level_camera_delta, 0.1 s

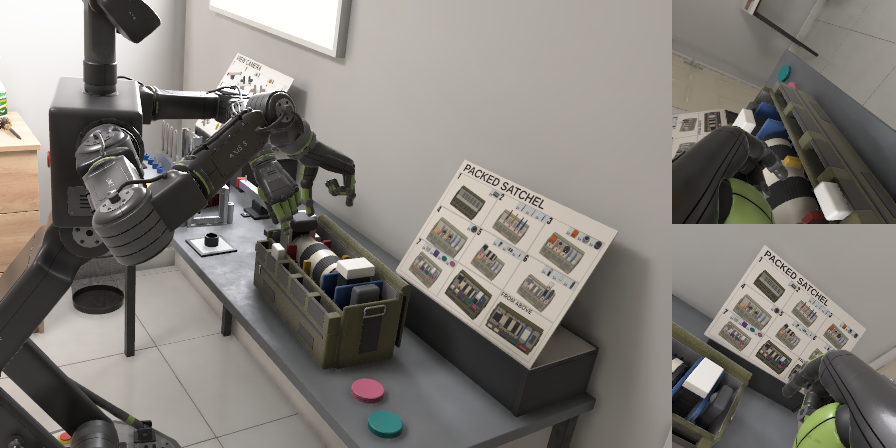R 44 450 1188, 16 98 8, 88 -17 43, 41, tips 15 8 124, 15 85 126, 6 44 74, -10 41 66, -22 39 59. L -52 615 1460, 30 94 15, -46 1 89, 28, tips 15 -17 124, 15 -76 126, 6 -44 74, -10 -41 66, -21 -39 60. Base. Camera 814, 5 38 92, 99 -12 0

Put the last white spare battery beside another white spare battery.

R500500500500500500501t500500500i500500500m500500500r500500500l500500500 L500480500500500500493t500495500i500505500m500500500r500500500l500500500 B500500500
